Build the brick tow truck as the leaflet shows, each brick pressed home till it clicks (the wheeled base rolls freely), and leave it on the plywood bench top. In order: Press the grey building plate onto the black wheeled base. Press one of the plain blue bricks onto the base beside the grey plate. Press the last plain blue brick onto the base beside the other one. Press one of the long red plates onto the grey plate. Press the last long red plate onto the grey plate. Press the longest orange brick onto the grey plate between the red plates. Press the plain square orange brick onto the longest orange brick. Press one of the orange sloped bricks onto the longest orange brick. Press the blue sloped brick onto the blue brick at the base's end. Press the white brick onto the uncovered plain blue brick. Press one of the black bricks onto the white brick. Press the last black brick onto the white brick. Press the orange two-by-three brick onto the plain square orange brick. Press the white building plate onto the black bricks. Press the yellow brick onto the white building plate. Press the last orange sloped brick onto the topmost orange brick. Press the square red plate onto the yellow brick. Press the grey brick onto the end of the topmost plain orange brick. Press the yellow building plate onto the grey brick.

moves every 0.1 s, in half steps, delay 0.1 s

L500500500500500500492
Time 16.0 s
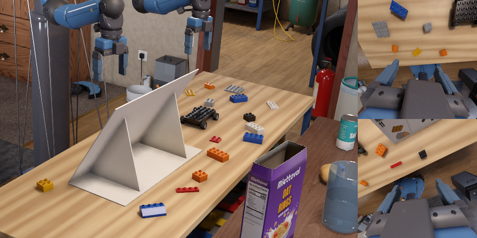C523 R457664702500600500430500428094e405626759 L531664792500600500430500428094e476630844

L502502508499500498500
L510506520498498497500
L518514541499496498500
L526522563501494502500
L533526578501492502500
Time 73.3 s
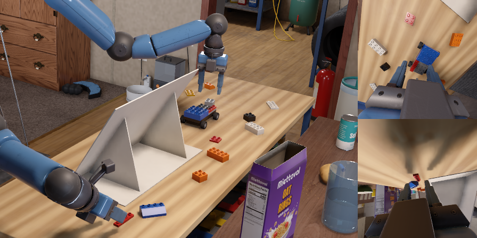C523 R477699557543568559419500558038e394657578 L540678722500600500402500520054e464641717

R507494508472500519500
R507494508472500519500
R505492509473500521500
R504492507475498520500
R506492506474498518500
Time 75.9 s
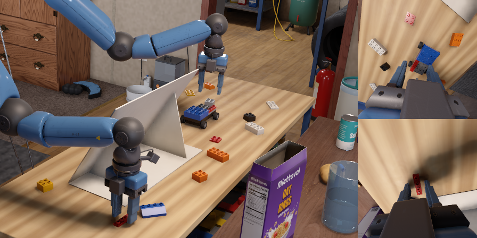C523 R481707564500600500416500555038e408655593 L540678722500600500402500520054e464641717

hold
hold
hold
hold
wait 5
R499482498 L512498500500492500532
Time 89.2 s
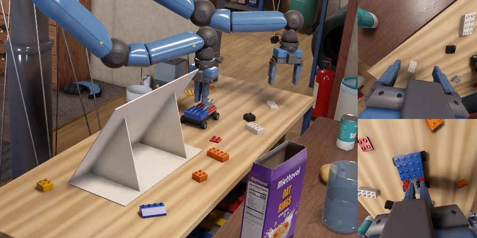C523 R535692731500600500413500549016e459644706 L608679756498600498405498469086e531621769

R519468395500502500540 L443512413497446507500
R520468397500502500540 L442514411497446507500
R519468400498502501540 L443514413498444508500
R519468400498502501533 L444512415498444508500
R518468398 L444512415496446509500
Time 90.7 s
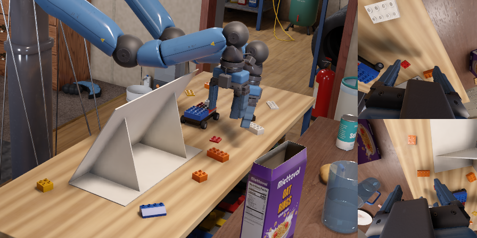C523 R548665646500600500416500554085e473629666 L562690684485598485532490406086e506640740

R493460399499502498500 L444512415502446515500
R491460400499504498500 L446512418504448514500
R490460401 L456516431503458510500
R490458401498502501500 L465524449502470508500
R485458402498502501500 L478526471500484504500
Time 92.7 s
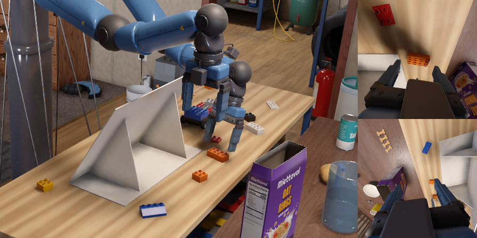C523 R525640580501600500418501557085e466606629 L546699659482596480573499432086e500636728

L492536491
L495528491500500500460
L497518495500500500460
L496506498500500500460
L497502499500500500460
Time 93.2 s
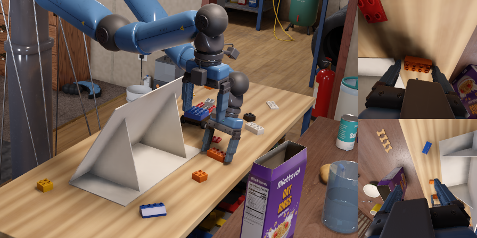C523 R526640580501600500418501557085e466606629 L545706657481596480573500432075e501633725

L498500501500500500460
L500500500500500500490
L500500500500500500490
L500500500500500500490
hold
hold
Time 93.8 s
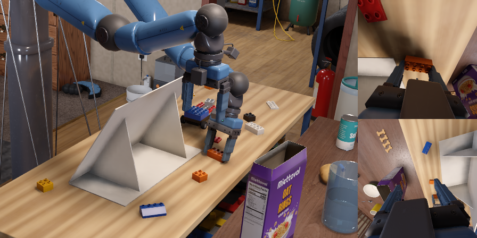C523 R525640580501600500418501557085e466606629 L544706657481596480573500432063e501633725

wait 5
L499502503
hold
hold
hold
L503488505
L508474509500498500500
L522462522500492500500
L533456536500488500500
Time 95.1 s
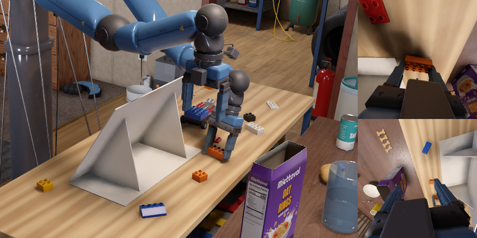C523 R526640580501600500418501557085e466606629 L545704658482596480574500432063e501635727

R498498501 L541470545500482500500
L543490544500480500500
L531516533500484500500
L516534516500488500500
L505536501
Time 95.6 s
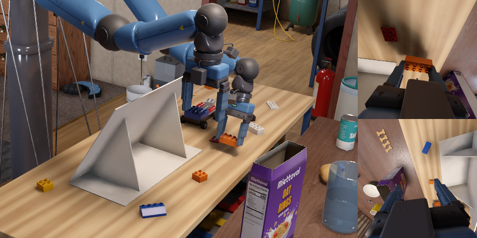C523 R525640581501600500418501557085e466606629 L555699668485596477583500444063e503638733

L499528494
L496520493
L496514498
hold
hold
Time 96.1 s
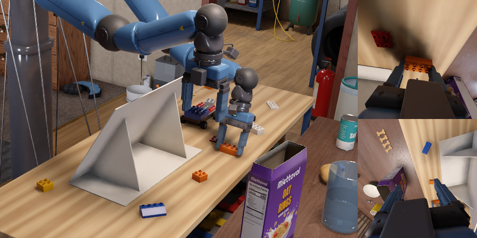C523 R525640580501600500418501557085e466606629 L555706668485596477584500446063e504637733

hold
L500502500500500500515
hold
hold
hold
L500498500500500500508
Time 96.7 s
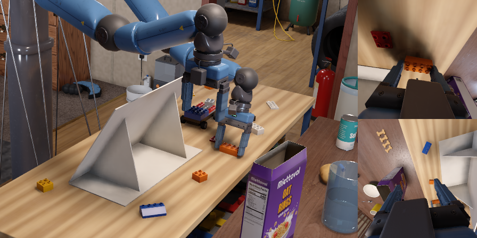C523 R525640580501600500418501557085e466606629 L555707668485596477585500447078e504637733

L500486504
L502472508502500499500
L503464510507500496500
L505460509514500492500
L502466503521500488500
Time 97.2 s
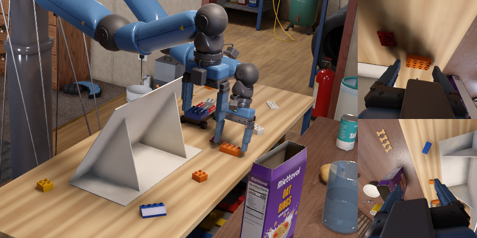C523 R525640580501600500418501557085e466606629 L556702669487597479585500447086e503638733

L501476502524500486500
L501486502522500487500
L500490500519500489500
L500500500512500493500
L499508503
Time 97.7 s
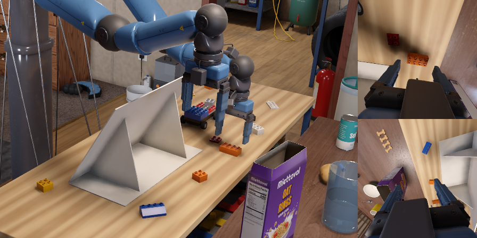C523 R525640580501600500418501557085e466606629 L557696670498600498585500447086e501635728

L499508503502500499500
hold
hold
hold
L500512500
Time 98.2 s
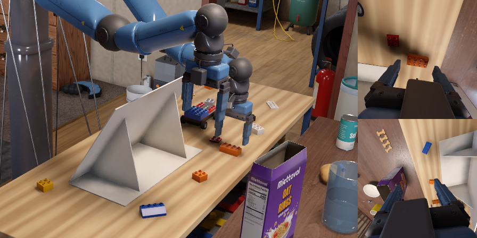C523 R525640580501600500418501557085e466606629 L557697670500600501585500447086e501635727

L501526502
L501528502
L501520502499500498460
L500512500499500498460
L500506500500500500460
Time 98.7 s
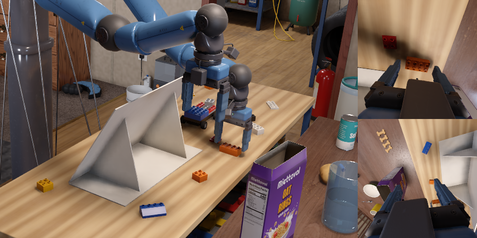C523 R526640580501600500418501557085e466606629 L557703670500600500585500447086e501634727

L500502500
L500500500500500500460
L498500501500500500460
L498498501500500500490
L500498500500500500490
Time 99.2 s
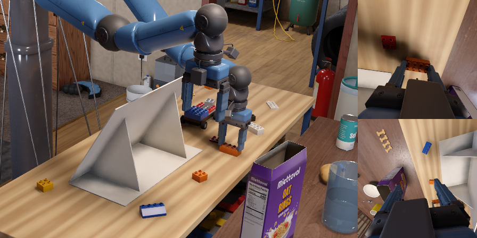C523 R525640580501600500418501557085e466606629 L557704670500600500585500447057e501634726

L500500500500500500490
hold
hold
hold
L499484503
L500470507500504500500
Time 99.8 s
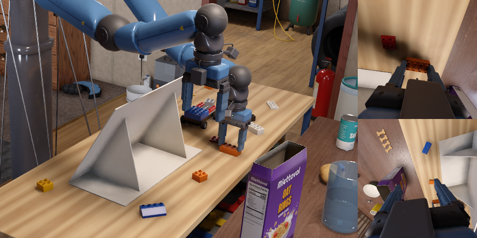C523 R525640580501600500418501557085e466606629 L557703670500600501585500447057e501634726

L502466534500520500500
L500474566500538500500
L501492588500550500500
L501508595501556502500
L501514588501550502500
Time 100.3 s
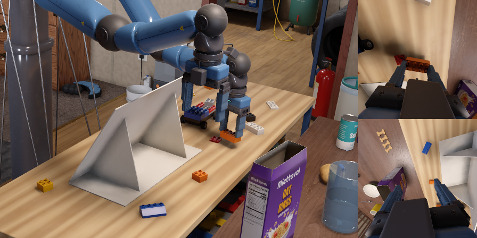C523 R525640580501600500418501557085e466606629 L557698685501600500565500424057e497645736

L501512572500542500500
L499508549500530500500
L499506529502518499500
L500502512
L500500504501502502500
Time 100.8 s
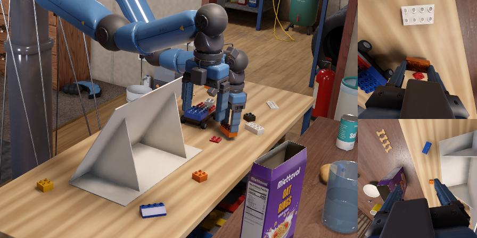C523 R525640580501600500418501557085e466606629 L557700700501600500539500408057e493653746

hold
L500500500500500500500
L500498500
R500490500e500488500 L498490501e498492501
R500474500e500472500 L498476501e498476501
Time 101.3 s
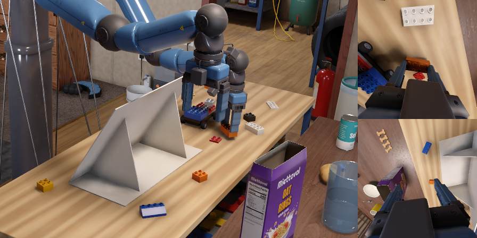C523 R525640580501600500418500557085e466606629 L558700700500600500539500408057e494653746

R498458501e500460500 L500460500e500462500
R497450502e502454499 L500450500e502458499
R498450501e502452499 L498448501e500458500
R500452500e502454499 L498452501e500458500
R500458500e500458500 L500458500e500460500
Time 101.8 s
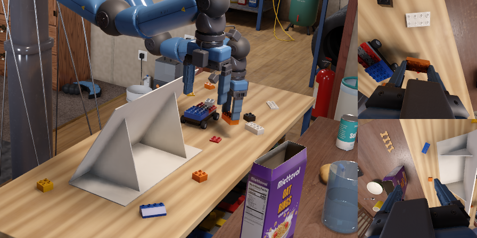C523 R525628580501600500418501557085e466595628 L557688700500600500539500408057e494644746

R500462500e500460500 L500462500e500460500
R498466501e500462500 L500464500e498460501
R498474501e498466501 L500472500e498462501
R498488501
hold
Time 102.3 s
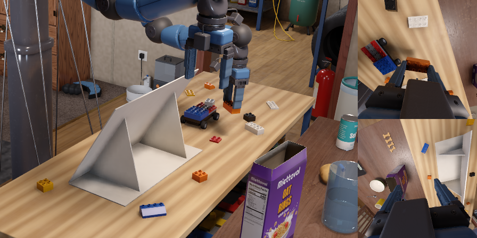C523 R525619580501600500418500557085e466585629 L558679700500600500539500408057e494632746

hold
R502496499
hold
L498498504500502500500
L492500514500510500500
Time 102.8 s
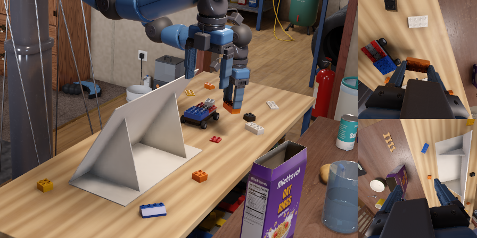C523 R526619580501600500418500557085e466585629 L558679700500600500539500408057e494632746

L483502529500520500500
L471504552500536500500
L460506573500552500500
L454510583500560500500
L454510583500560500500
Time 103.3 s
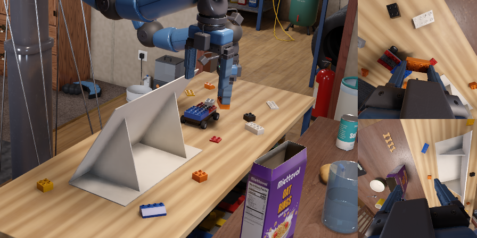C523 R526619580501600500418500557085e466585629 L550680713501600500507500400057e486639754

L458508577501556502500
L461508568501550502500
L467508557503544501500
L473510549502536499500
L482518532500524500500
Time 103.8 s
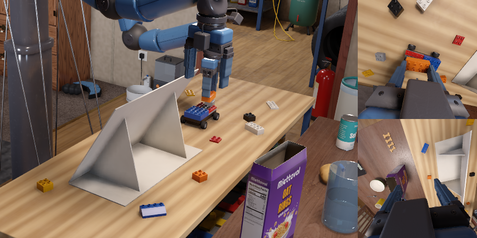C523 R525619580501600500418501557085e466585629 L540683732500600500460500408057e473646767

L490526518500514500500
L498524508
L499516503
hold
L499502498
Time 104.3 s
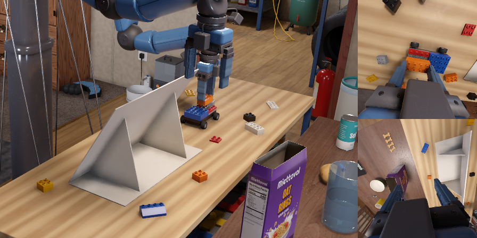C523 R525619580501600500418501557085e466585629 L538688736500600500452500412057e468648770

hold
hold
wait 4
L501500502
L504502502
L504508502
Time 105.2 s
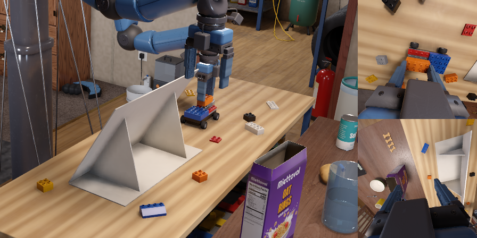C523 R525619580501600500418501557085e466585629 L538689735500600500452500412057e468648770

L501512502
L497514499
L496510498
L498508497
L499506498
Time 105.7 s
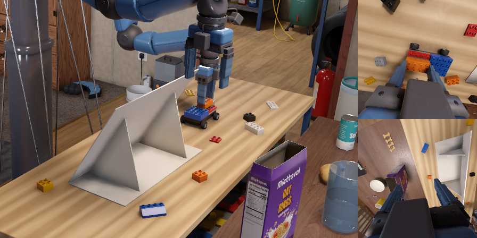C523 R525619580501600500418501557085e466585629 L538692735500600500452500412057e467648770

L500506500
L500508500
L499514503501500502500
L498522504
L496532505
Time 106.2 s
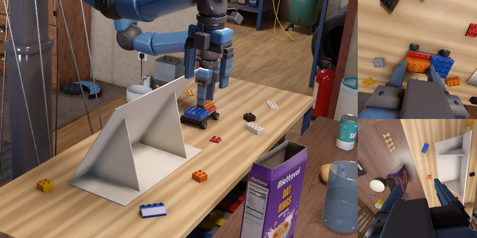C523 R525619580501600500418501557085e466585629 L538693735500600500452500412057e468648770

L496540505500500504500
L496538505
L496536505502500503500
L498520504
L499506503501500502500
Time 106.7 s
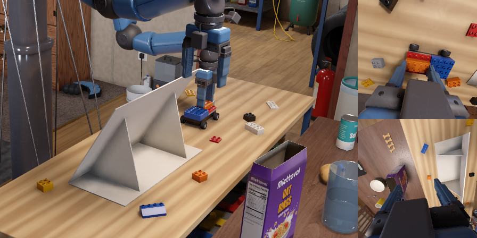C523 R524619580501600500418501557085e466585629 L538694735501600500452500412057e468648770

L498502501
hold
hold
hold
hold
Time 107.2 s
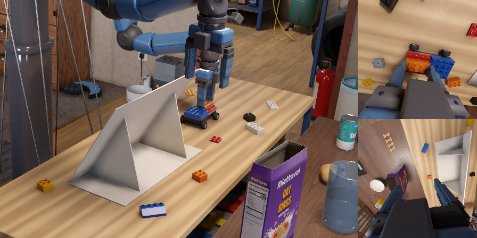C523 R525619580501600500418501557085e466585629 L538694735500600500452500412057e467648770

hold
hold
hold
hold
hold
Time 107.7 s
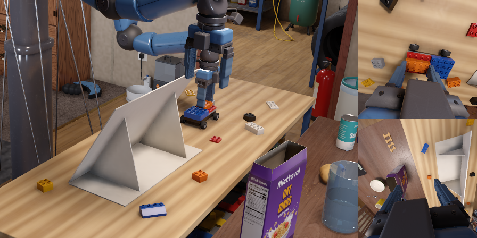C523 R525619580501600500418501557085e466585629 L538694735500600500452500412057e467648770

L500500500500500500510
L501498502500500500507
hold
hold
hold
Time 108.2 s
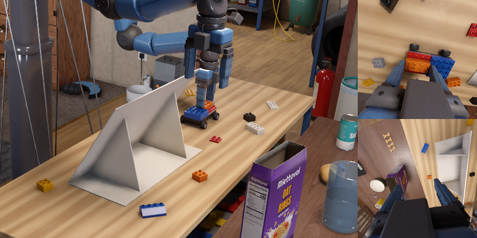C523 R525619580501600500418501557085e466585629 L538694735500600500452500412067e467648770

L500496500
L499482498
L499468491498496501500
L498464462491482505500
L498464431485468509500
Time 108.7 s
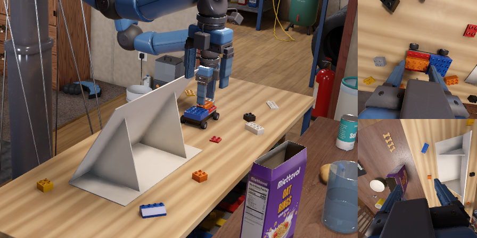C523 R525619580501600500418501557085e466585629 L538690735500600499453499412064e468648770

L499466412481462511500
L497470406479458515500
L496470404481456519500
L496468404481458519500
L497468406480458521500
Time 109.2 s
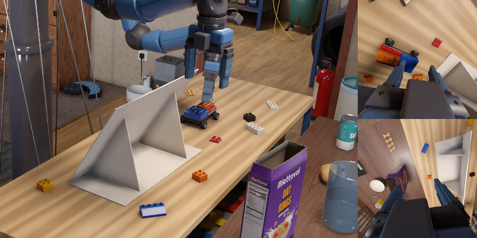C523 R525619580501600500418501557085e466585629 L538681712491598481488480403064e477644762

L497468406481458523500
L497468406482460525500
L496470404483460526500
L496468404484460528500
L497468406485462530500
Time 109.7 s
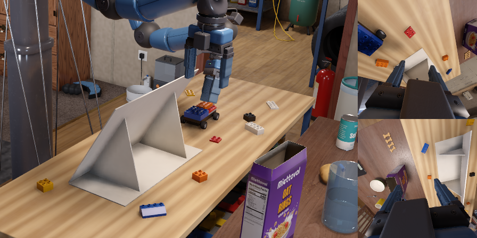C523 R525619580501600500418501557085e466585629 L537673685481590461531467411064e485639754

L497468406486462532500
L497466406486464532500
L498466408487464533500
L497466406488466535500
L500466407489468537500
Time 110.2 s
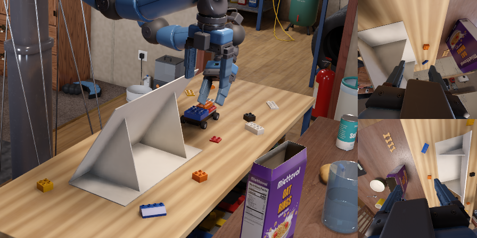C523 R525619580501600500418501557085e466585629 L536664659473577442569474432064e491632744

L499468409489470537500
L499472421492474533500
L499476436493480527500
L499482456495486519500
L500490472497490514500
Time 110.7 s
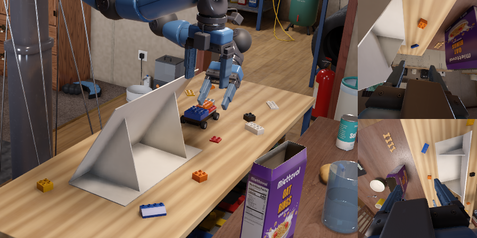C523 R525619580501600500418501557085e466585629 L535656636466562429588495454064e497622733

L500494488
L501498497
hold
hold
hold
R500506500 L498506501
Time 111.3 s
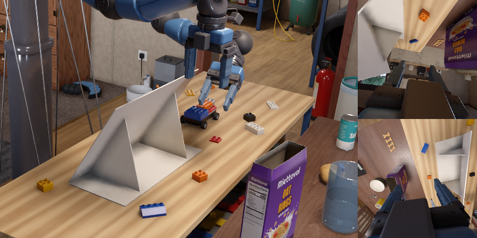C523 R525619580501600500418501557085e466585629 L536654632466559427591500458064e498620731

R500516500e500514500 L498516501e498518501
R498528501e502530499 L498530501e500534500
R500540500e500540500 L500540500e500542500
R500548500e500544500 L502548499e500542500
R500550500e500546500 L500550500e500542500
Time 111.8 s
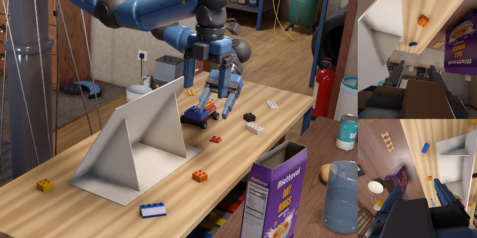C523 R525627580501600500418500557085e466590629 L535662633466559427591500458064e498626731

R500544500e500542500 L500544500e500542500
R498542501e500540500 L500542500e500542500
R498542501e500540500 L498542501e500542500
R498538501e500538500 L498538501e498542501
R500538500e500538500 L500536500e500540500
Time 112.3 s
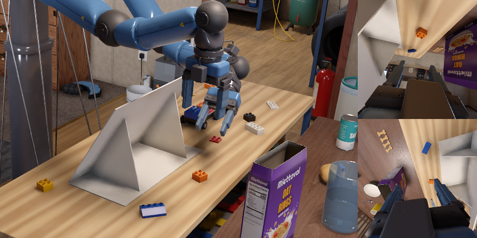C523 R525639580501600500418500557085e466603629 L535675633466559427591500458064e498637731

R500540500e500538500 L500538500e500540500
R500536500e500538500 L500538500e500540500
R499538503e500538500 L500540500e500542500
R499538503e500540500 L500538500e500542500
R498540501e500540500 L501538502e500542500
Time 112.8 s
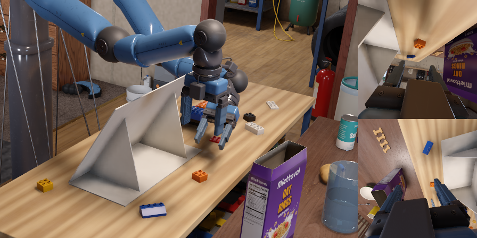C523 R525650580500600500418500557085e466614629 L535686632466559427591500458064e498648731

R500538500e500538500 L501538502e500542500
R500538500e500538500 L498540501e498542501
R500534500e502536499 L498534501e498542501
R498524501e502530499 L500524500e500538500
R498510501 L500512500e500522500
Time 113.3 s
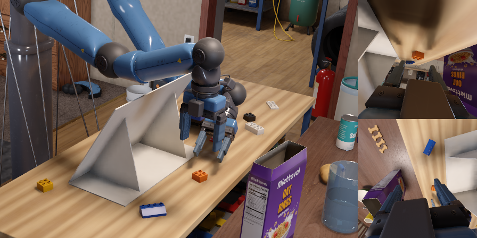C523 R526661580500600500418500557085e466625629 L535696633466559427591500458064e498660732

Le500506500
hold
hold
hold
L492508486
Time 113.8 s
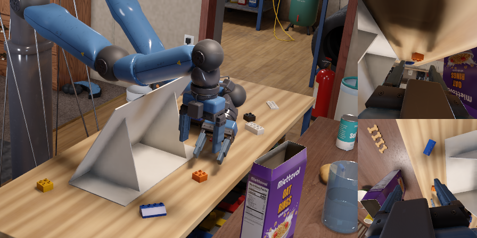C523 R525661580501600500418501557085e466627629 L535697633466559427591500458064e498662731

L485516474
L481524465
L481530460
L484526465
L489518478500498500460
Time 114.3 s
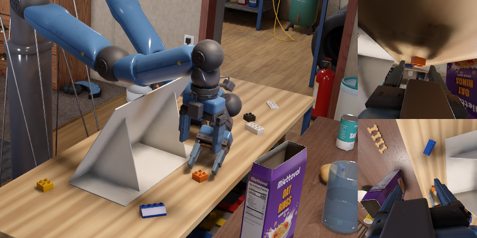C523 R525661580501600500418501557085e466627629 L531703624466559427590500457064e498659727

L493510488500498500460
L496508493500500500460
hold
L500500500500500500460
L500498500500500500460
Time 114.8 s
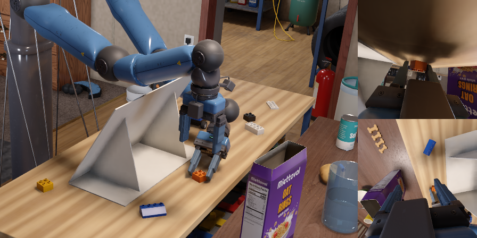C523 R525661580501600500418501557085e466627629 L530705622466559427591500458040e498655724

L500498500500500500469
hold
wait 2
L505490513
L513480529
L522468552
